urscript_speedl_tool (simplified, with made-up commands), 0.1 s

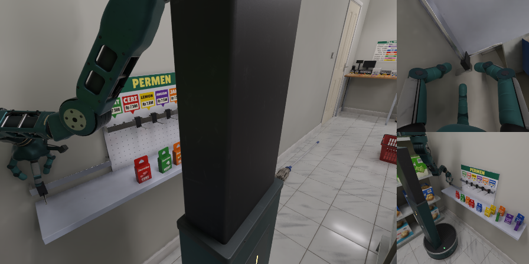R -576 381 553, -24 97 6, -27 -1 -96, 52, tips 0 -34 153, 30 17 152, -30 17 153. Base. Camera 508, -1 38 92, 100 3 0

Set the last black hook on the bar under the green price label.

speedl(in_tool([0.013, -0.002, 0.090, 0.00, 0.00, 0.00]), a=5)
rq_move(174)
set_thumb([0.000, 0.051, 0.000])
set_index([-0.038, -0.018, -0.002])
set_middle([0.041, -0.030, -0.001])
set_base([0.000, 0.000, 0.00])
